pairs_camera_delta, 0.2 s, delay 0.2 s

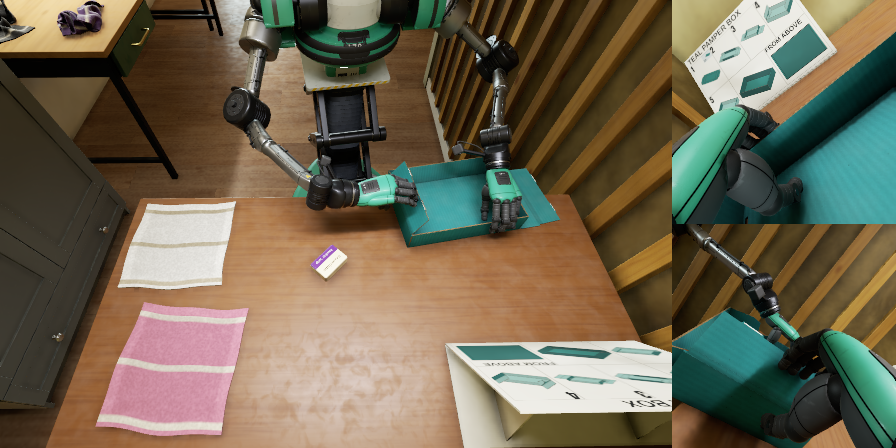R 156 -61 857, 59 34 73, 79 -44 -43, 54, tips 15 11 125, 21 79 125, 4 81 125, -12 83 122, -27 84 109. L 405 -6 897, 0 84 54, -4 -54 84, 42, tips 16 -23 123, 20 -82 125, 4 -79 125, -12 -75 122, -27 -89 109. Base. Camera 774, 0 -55 -84

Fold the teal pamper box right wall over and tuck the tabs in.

R: position x=+10 y=+2 z=+5 rotation rx=-0.3 ry=-1.3 rz=+0.8 grip=+4 thumb thumb_x=+0 thumb_y=+0 thumb_z=+0 index index_x=+0 index_y=+6 index_z=+1 middle middle_x=+0 middle_y=+2 middle_z=+0 ring ring_x=+0 ring_y=+0 ring_z=+0 little little_x=+0 little_y=+0 little_z=+0 | L: position x=+0 y=+6 z=+10 rotation rx=+0.2 ry=-0.2 rz=+0.0 grip=+7 thumb thumb_x=+0 thumb_y=+8 thumb_z=+1 index index_x=+0 index_y=+2 index_z=+0 middle middle_x=+0 middle_y=+0 middle_z=+0 ring ring_x=+0 ring_y=+1 ring_z=+0 little little_x=-1 little_y=-1 little_z=-1 | base forward=+0 left=+0 turn_left=+0.0
